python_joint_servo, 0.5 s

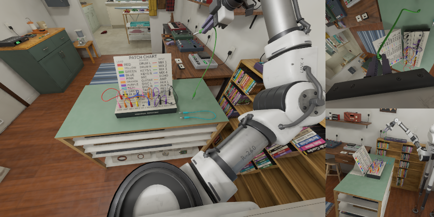R joints 70 108 -57 67 106 -86 96, 810 -268 1234, 63 23 -74, -77 5 -64, 13. Torso joints 569. Base. Camera 248 -9 1358, 66 -8 -75, -12 -99 0
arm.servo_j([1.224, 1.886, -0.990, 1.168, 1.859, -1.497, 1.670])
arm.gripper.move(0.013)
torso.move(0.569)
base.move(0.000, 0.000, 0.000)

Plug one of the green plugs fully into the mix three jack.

arm.servo_j([1.202, 1.889, -0.993, 1.206, 1.844, -1.482, 1.723])
arm.gripper.move(0.000)
base.move(-0.007, -0.020, -0.001)
